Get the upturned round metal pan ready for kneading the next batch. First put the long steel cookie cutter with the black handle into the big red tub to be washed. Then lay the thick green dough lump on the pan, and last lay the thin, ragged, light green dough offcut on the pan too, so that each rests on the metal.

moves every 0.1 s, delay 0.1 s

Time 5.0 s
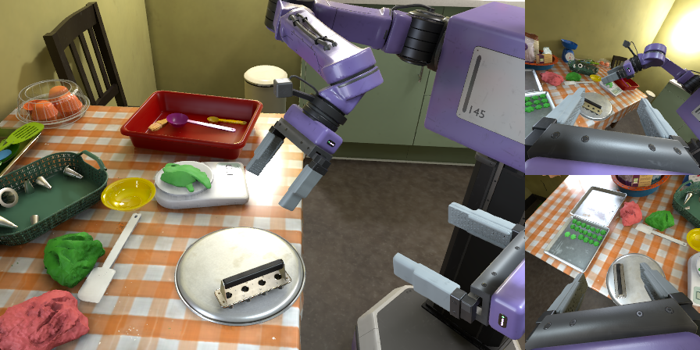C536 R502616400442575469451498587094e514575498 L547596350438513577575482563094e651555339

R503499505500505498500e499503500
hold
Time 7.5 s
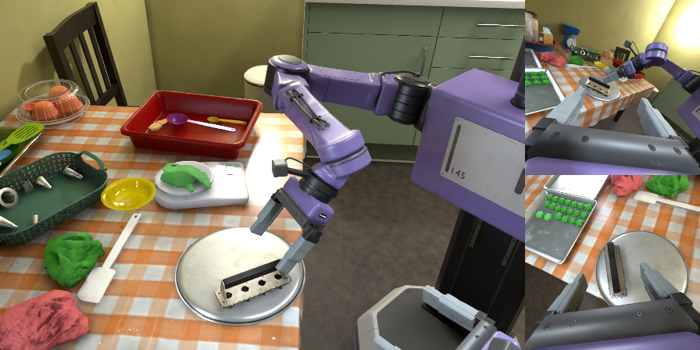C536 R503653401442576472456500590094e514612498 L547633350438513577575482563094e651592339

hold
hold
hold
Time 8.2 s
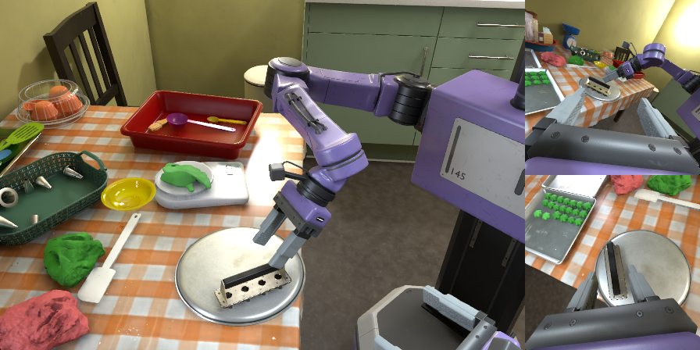C536 R501655401443577472456500590044e514614498 L547633350438513577575482563094e651592339

R481531491
R484526492
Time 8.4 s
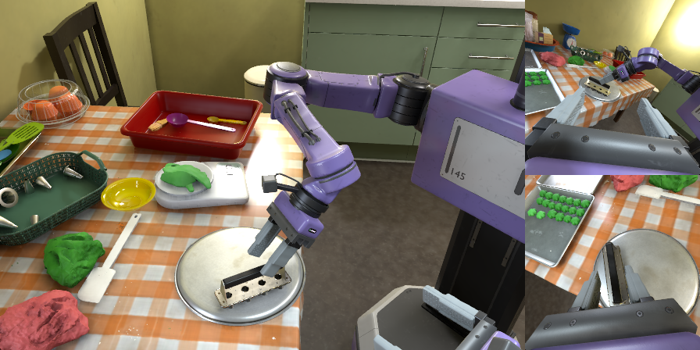C536 R498661399443577473457500590044e513616497 L547633350438513577575482563094e651592339

R487520494
R490514495
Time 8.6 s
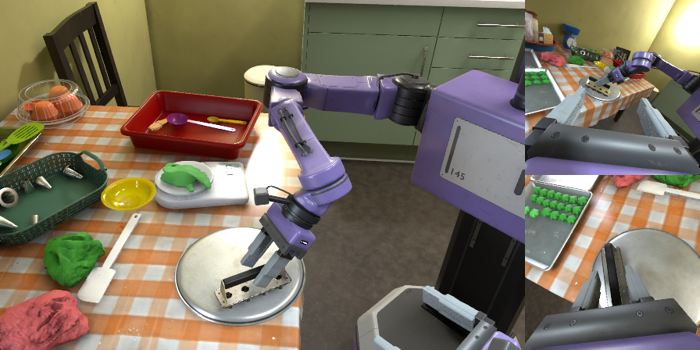C536 R495665397443577473457500590044e513619496 L547633350438513577575482563094e651592339

R493509497
hold
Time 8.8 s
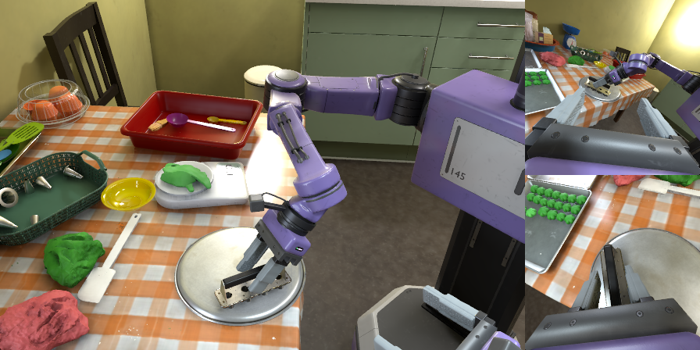C536 R493668397443577472457500590044e513620495 L547633350438513577575482563094e651592339

hold
R500500500500500500460
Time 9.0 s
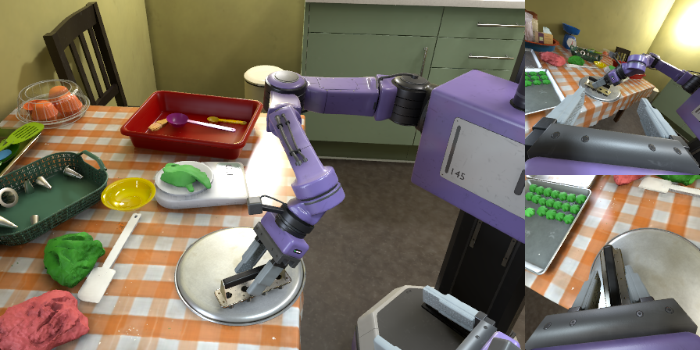C536 R493668396443577472457500590044e513621495 L547633350438513577575482563094e651592339

R500499500500500500460
R500500500500500500464
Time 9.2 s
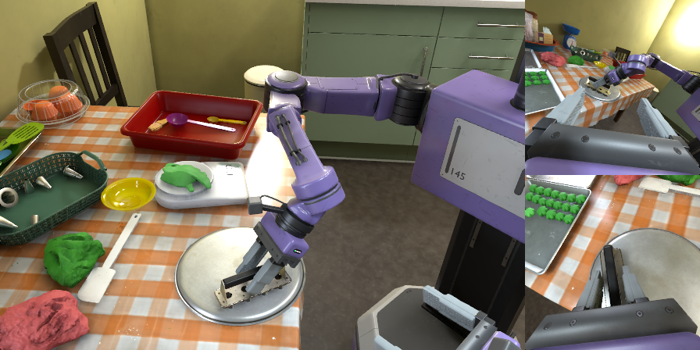C536 R493668396443577472457500590036e513621495 L547633350438513577575482563094e651592339

hold
R501499500
R501494501
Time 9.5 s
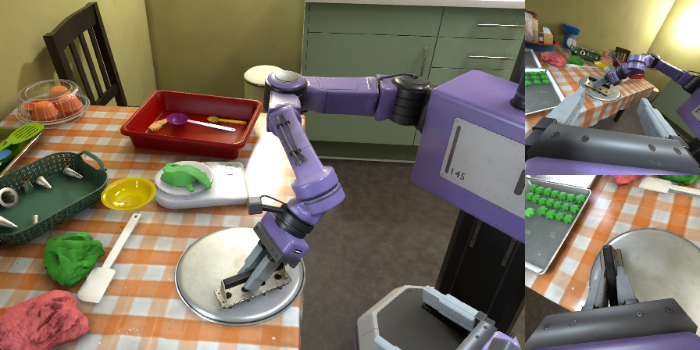C536 R493668396443577472457500590019e513621495 L547633350438513577575482563094e651592339

R500487501
R499476502
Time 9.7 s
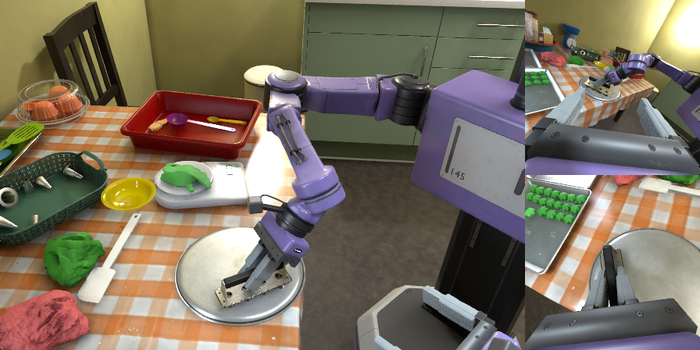C536 R493667396443577472457500590019e513620495 L547633350438513577575482563094e651592339

R499468503
R499461506
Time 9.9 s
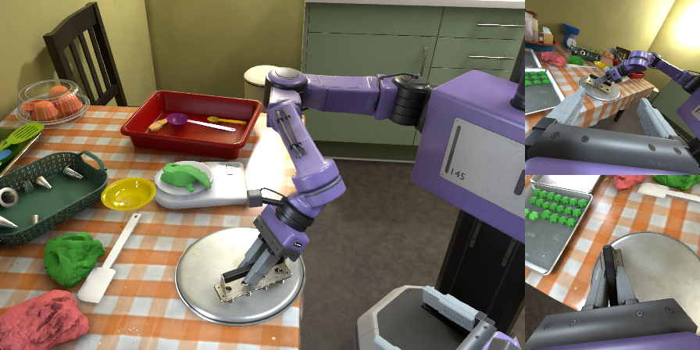C536 R493663397443577472457500590019e513619495 L547633350438513577575482563094e651592339

R498460509
R498466509
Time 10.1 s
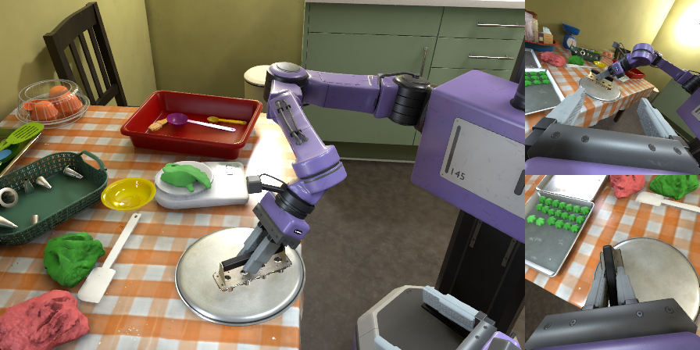C536 R492656398443577472457500590019e513616496 L547633350438513577575482563094e651592339

R498476507
R499488504
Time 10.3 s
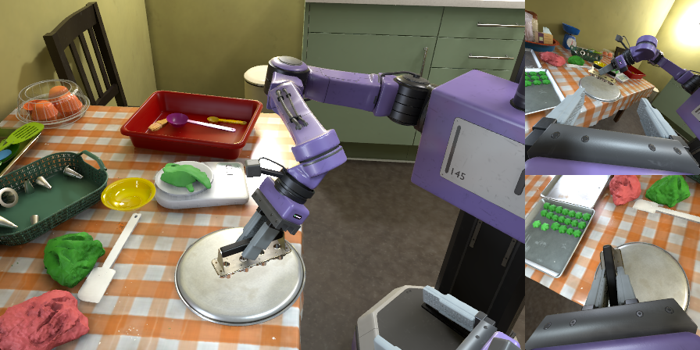C536 R492651399443577472457500590019e514613498 L547633350438513577575482563094e651592339

hold
hold
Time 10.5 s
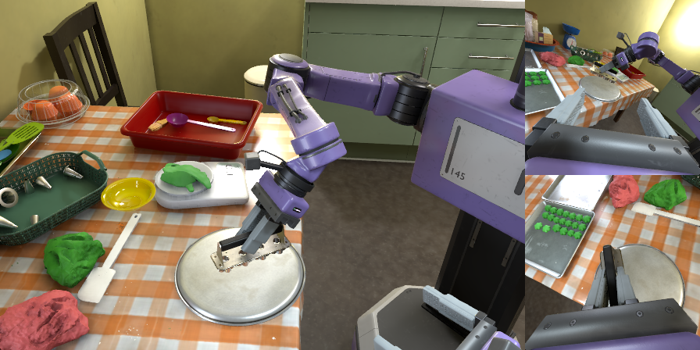C536 R492648400443577472457500590019e514612499 L547633350438513577575482563094e651592339

hold
R499499506500501500500
R497498514
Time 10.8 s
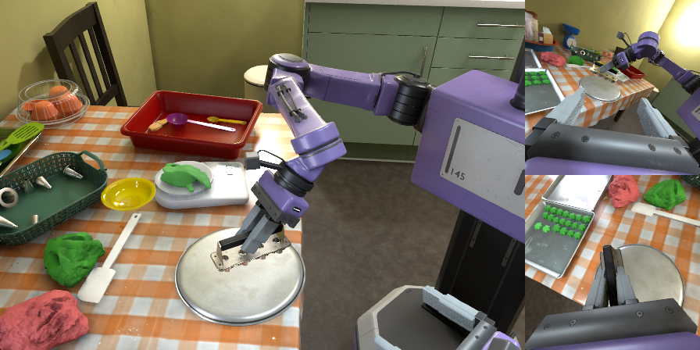C536 R492648400443577472457500590019e514612499 L547633350438513577575482563094e651592339

R493496530500503500500
R489494544500505500500
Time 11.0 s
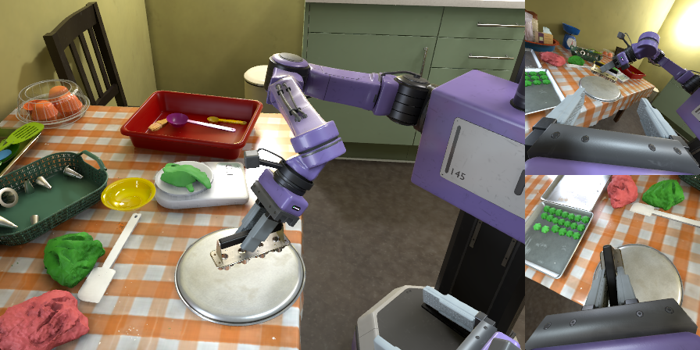C536 R491648402442577473457500590019e514612500 L547633350438513577575482563094e651592339

R486493556500507500500
R485492562500507500500
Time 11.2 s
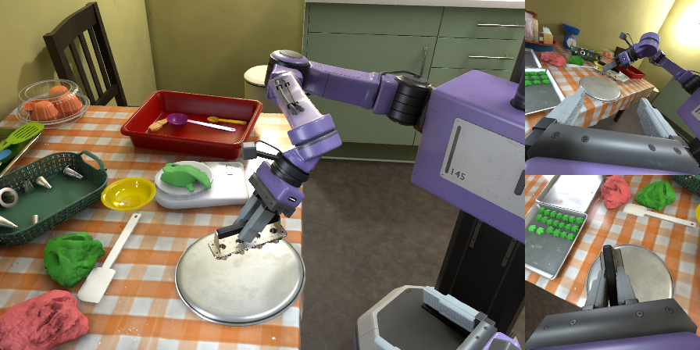C536 R490647409442577474460500591019e515612507 L547633350438513577575482563094e651592339

R484493565500507500500
R484494567500508500500
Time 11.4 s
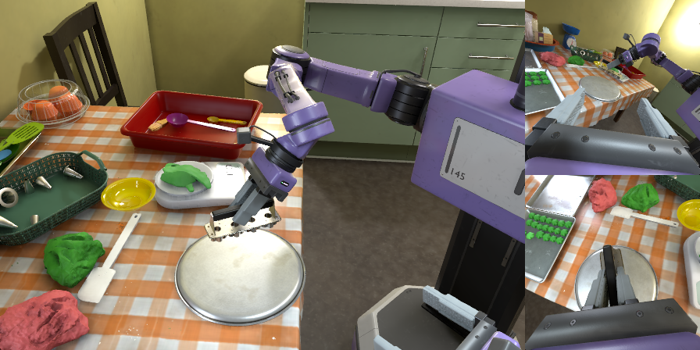C536 R487646419441577476463500593019e517613516 L547633350438513577575482563094e651592339

R484496567501508500500
R484497567501508500500
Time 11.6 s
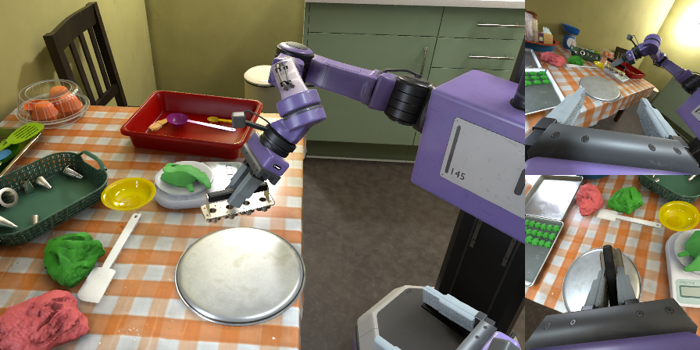C536 R485645428440577478466501594019e520615526 L547633350438513577575482563094e651592339

R484497567501508500500
R484498567500508500500
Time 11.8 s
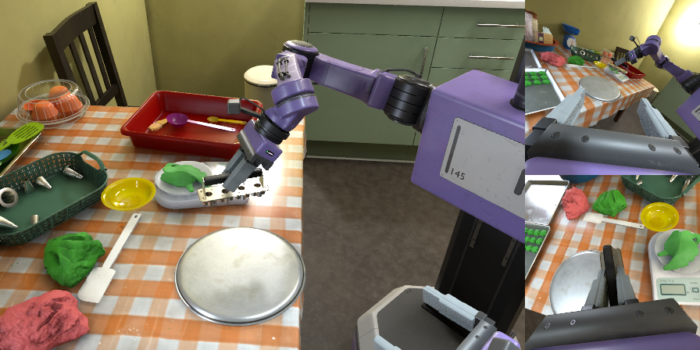C536 R481644443439577482472500596019e524617535 L547633350438513577575482563094e651592339

R484499568500508500500
R484500567500507500500
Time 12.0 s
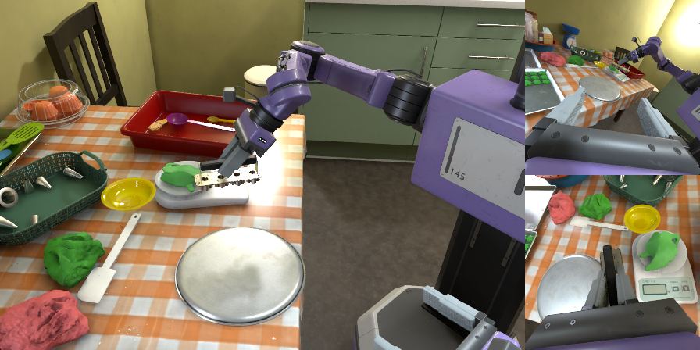C536 R478644455438577485476500597019e530620543 L547633350438513577575482563094e651592339

R483501567501508500500
R483500567501508500500e535517528
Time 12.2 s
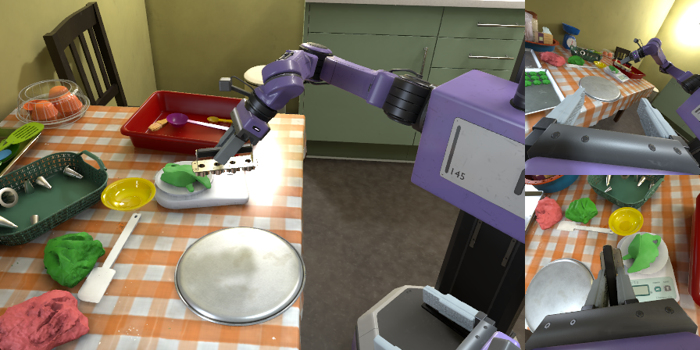C536 R475644466437577487481501598019e536624550 L547633350438513577575482563094e651592339

R483500568501508500500e535515524
R484500568500508500500e535513521
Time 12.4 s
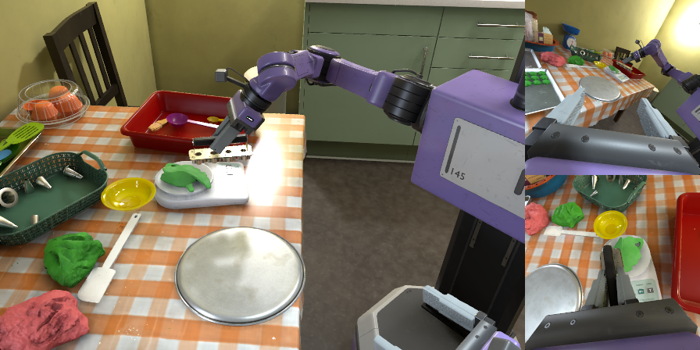C536 R472644478437577490485500599019e542628555 L547633350438513577575482563094e651592339

R484500567500508500500e533513518
R485501567500508500500
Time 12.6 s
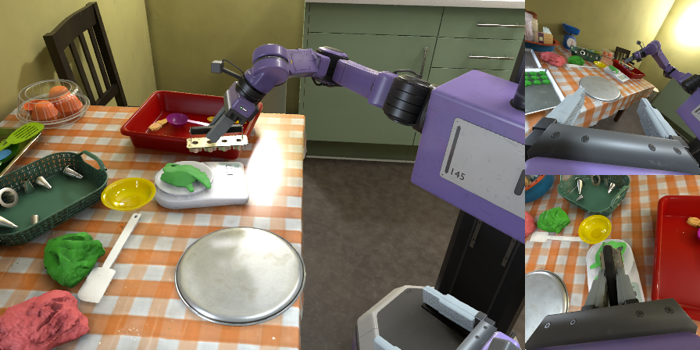C536 R469644490436577493490500599019e549630559 L547633350438513577575482563094e651592339

R484500566501507500500
R484501566501507500500
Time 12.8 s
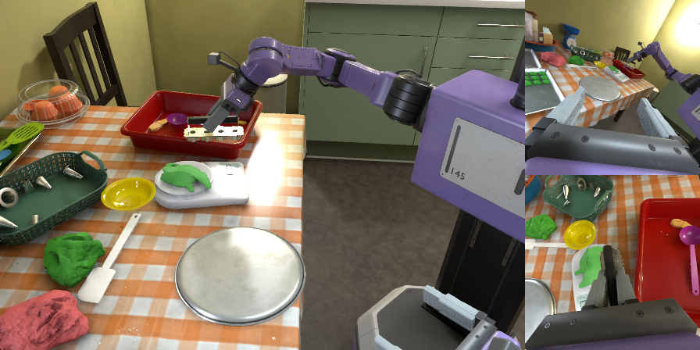C536 R467644499436577495493501600019e554632562 L547633350438513577575482563094e651592339

R484503566501507500500
R485508564500508500500
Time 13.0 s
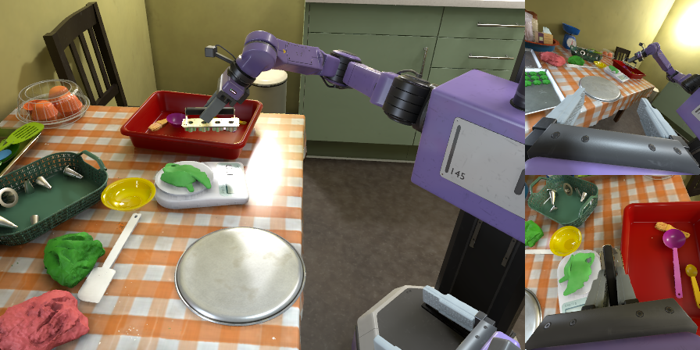C536 R463644514436577499498500600019e558634563 L547633350438513577575482563094e651592339

R488520554500507501500
R491532539500505501500
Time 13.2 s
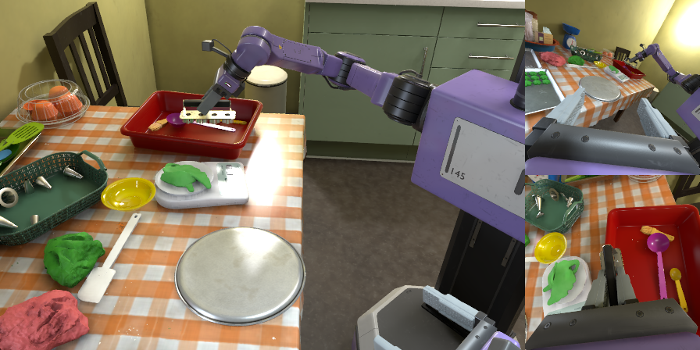C536 R460645525437577502503500600019e561636564 L547633350438513577575482563094e651592339

R495544522
R498548509e514509502
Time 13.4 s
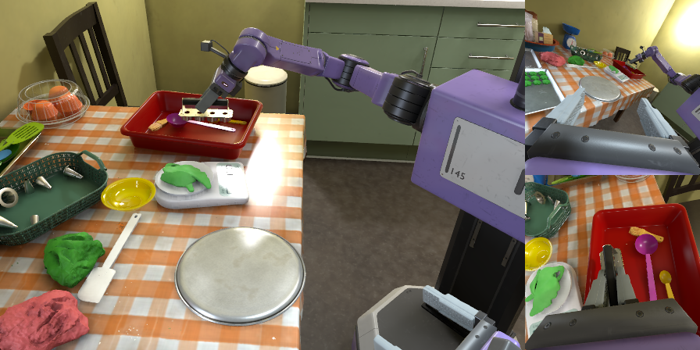C536 R459650534436577504507500600019e565638565 L547633350438513577575482563094e651592339

R500543502
R501534499
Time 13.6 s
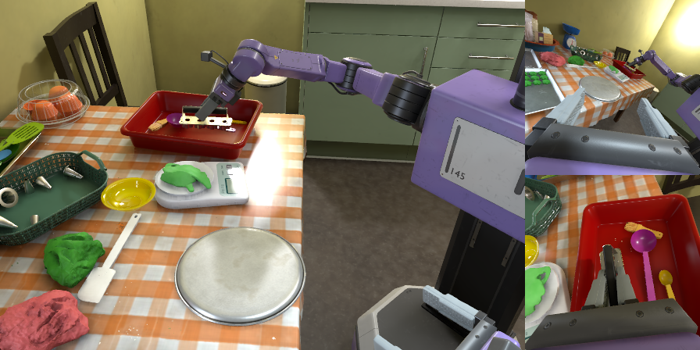C536 R458659536436577505508500600019e567640565 L547633350438514577575482563094e651592339

R501524499
R501518500
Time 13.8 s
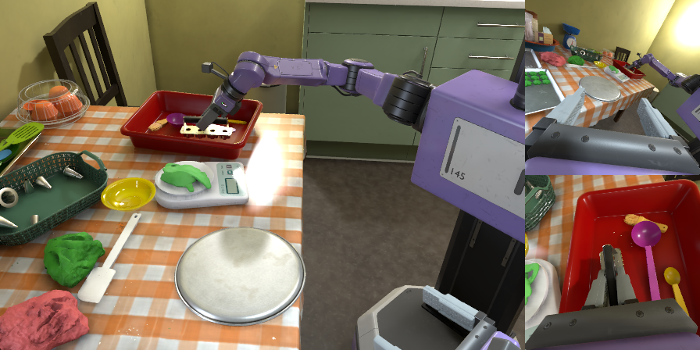C536 R458666536436577505507500600019e569641566 L547633350438513577575482563094e651592339

R501511500
R501505500500500500523
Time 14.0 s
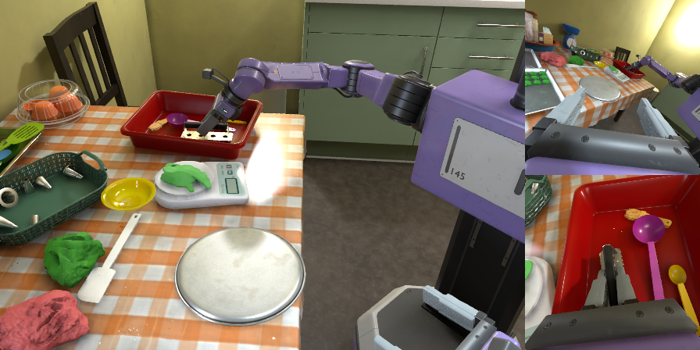C536 R458670536436577505507500600019e569642566 L547633350438513577575482563094e651592339

hold
hold
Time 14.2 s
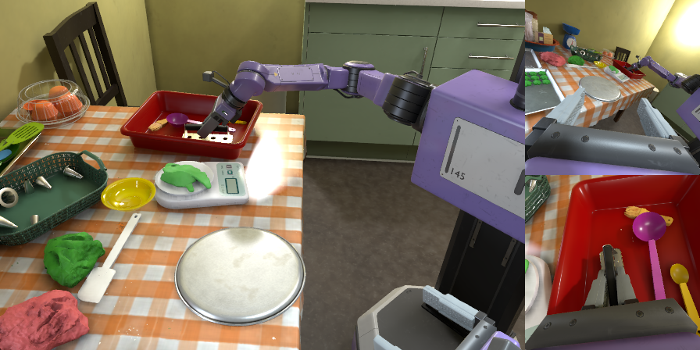C536 R458671536436577504507500600030e570642566 L547633350438513577575482563094e651592339

hold
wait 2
R502494500
